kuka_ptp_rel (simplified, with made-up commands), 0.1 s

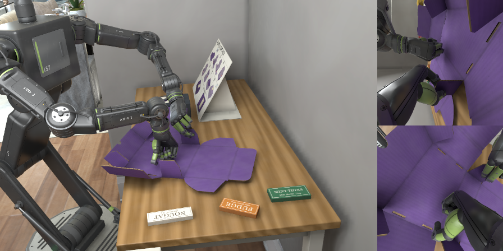R joints 56 8 -59 57 54 -85 -51, 532 -80 12, 0 -50 -86, 0 86 -50, 10, tips 16 18 107, 20 42 63, 6 44 74, -10 40 66, -21 39 60. L joints 69 39 -97 86 67 -17 -45, 587 100 54, 63 1 -77, -3 100 -1, 0, tips 15 -36 124, 23 -48 124, 7 -48 125, -10 -43 56, -22 -42 51. Torso joints 458. Base. Camera 1048 -1016 701, -34 82 -45, 93 36 -6

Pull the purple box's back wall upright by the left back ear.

R: PTP_REL {A1 -0.33, A2 -0.51, A3 -0.24, A4 -1.61, A5 -0.05, A6 1.01, A7 -1.42}
R: GRIP(9.4)
L: PTP_REL {A1 0.05, A2 -0.09, A3 -0.09, A4 -0.18, A5 0.31, A6 0.06, A7 -0.25}
